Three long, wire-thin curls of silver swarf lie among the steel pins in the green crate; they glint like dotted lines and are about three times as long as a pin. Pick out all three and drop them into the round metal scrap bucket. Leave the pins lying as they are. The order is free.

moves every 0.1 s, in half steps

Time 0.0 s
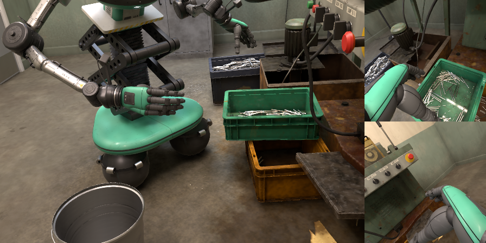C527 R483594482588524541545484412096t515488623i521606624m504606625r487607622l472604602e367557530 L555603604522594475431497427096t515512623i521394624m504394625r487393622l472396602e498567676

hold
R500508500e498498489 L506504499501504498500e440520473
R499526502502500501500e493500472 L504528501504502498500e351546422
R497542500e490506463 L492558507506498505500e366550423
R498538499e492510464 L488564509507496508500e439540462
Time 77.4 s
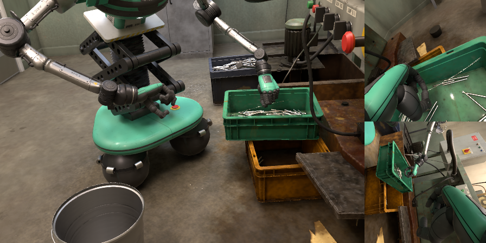C527 R481622513571569485553462576013t517528607i517567608m506543574r490540566l479539560e366551515 L572666591496600496487504599000t518460606i519448607m507455565r490458558l478459552e523576668

L499482504496486505500
L498472506494480508500
L498466509494474511500
L496464509494470511500
L496464509493470510500
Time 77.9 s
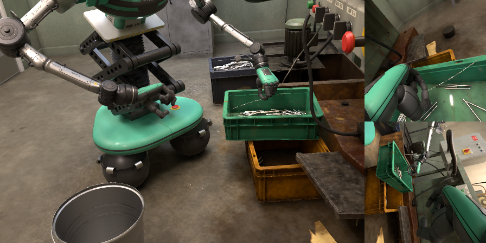C527 R481622513571569485553462576013t517528607i517567608m506543574r490540566l479539560e366551515 L571658593490599489465506593000t518460606i519448607m507455565r490458558l478459552e519574673

L494472508492468511500
L492482507492468511500
L490490507492468511500
L488492506493468510500
L488492506493468510500
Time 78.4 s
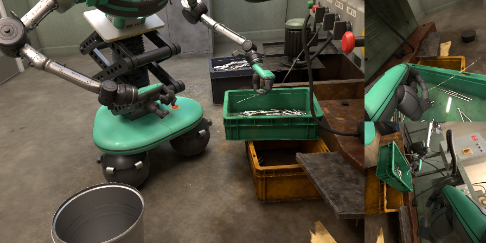C527 R481622513571569485553462576013t517528607i517567608m506543574r490540566l479539560e366551515 L568654594485596478438508578000t518460606i519448607m507455565r490458558l478459552e508574676

L488492506492470511500
L490492507492470511500
L490490507493468510500
L490492507493468510500
L489492504493472510500
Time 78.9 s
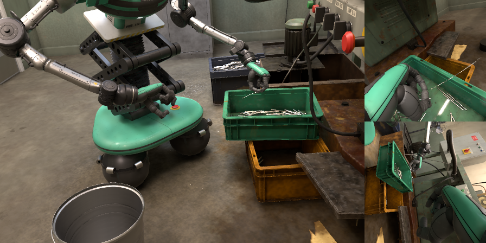C527 R481622513571569485553462576013t517528607i517567608m506543574r490540566l479539560e366551515 L565651596484593467418506557000t518460606i519448607m507455565r490458558l478459552e494576674

L490494503494478508500
L492496504498482506500
L496498502498490503500e487500498
hold
hold
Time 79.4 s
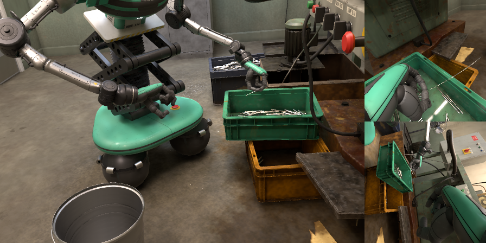C527 R481622513571569485553462576013t517528607i517567608m506543574r490540566l479539560e366551515 L564651596484591463412504548000t518460606i519448607m507455565r490458558l478459552e488576672

hold
hold
Le528484526
Le555470546
Le566464549
L499500502e563464539
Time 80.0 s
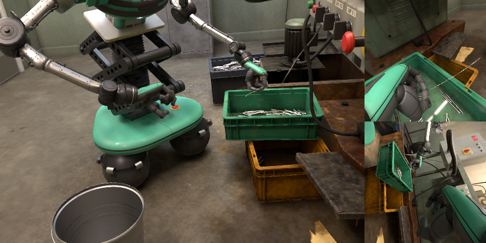C527 R481622513571569485553462576013t517528607i517567608m506543574r490540566l479539560e366551515 L564651596484592463412505548000t518460606i519448607m507455565r490458558l478459552e497571679

Le559466531
Le554470525
Le550474520
Le546474515
L500498500e542476511
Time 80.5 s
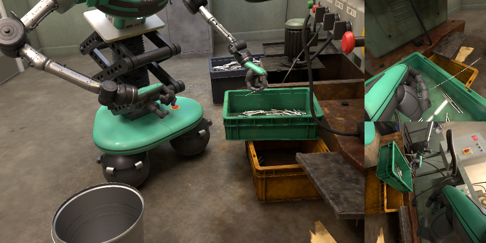C527 R481622513571569485553462576013t517528607i517567608m506543574r490540566l479539560e366551515 L564651596485591463412505548000t518460606i519448607m507455565r490458558l478459552e511564685

Le538478509
Le535480506
Le535480503
L499500502502500501500e533482502
Le533482502
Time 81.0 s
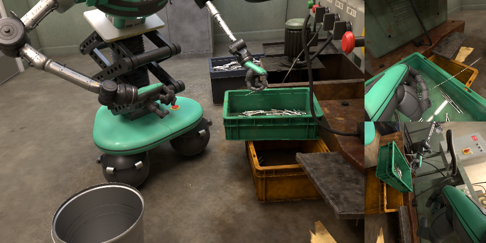C527 R481622513571569485553462576013t517528607i517567608m506543574r490540566l479539560e366551515 L564650596484592463412505548000t518460606i519448607m507455565r490458558l478459552e520558687

Le534482501
Le534480498
Le535480496
Le536480495
R502502504 L499500502499498502500e535482493
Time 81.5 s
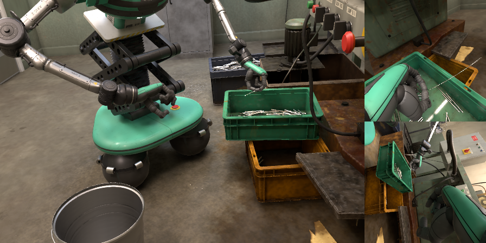C527 R480622514571569485553462576013t517528607i517567608m506543574r490540566l479539560e366551515 L564651596484592463412504548000t518460606i519448607m507455565r490458558l478459552e529553686

R515498514503498500500 L497496500498492503500e516488499
R530498530504496498500 L495496504496486505500
R545498546506494499500 L491494506495480506500
R556498559507492500500 L488492506493474510500
R563496567510490500500 L488492506492470511500
